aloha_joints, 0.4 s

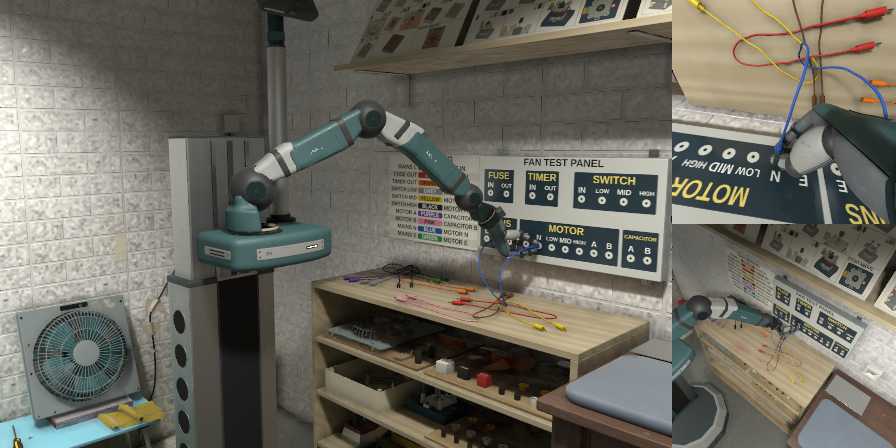R joints -62 54 78 2 -165, 439 673 161, 59 79 -13, -23 1 -97, 0, tips 16 38 123, 18 58 125, 6 44 67. Torso joints 660. Base. Camera 1288 -860 457, -73 67 -14, 68 73 -1
[-1.088, 0.942, 1.365, 0.028, -2.879, 0.00, 0.016, 0.038, 0.123, 0.018, 0.058, 0.125, 0.006, 0.044, 0.067, 0.660, 0.000, 0.000, 0.000]

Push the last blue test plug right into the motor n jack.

[-1.097, 0.972, 1.302, 0.058, -2.882, 0.00, 0.020, 0.066, 0.111, 0.022, 0.029, 0.111, 0.006, 0.045, 0.063, 0.660, 0.000, 0.000, 0.000]
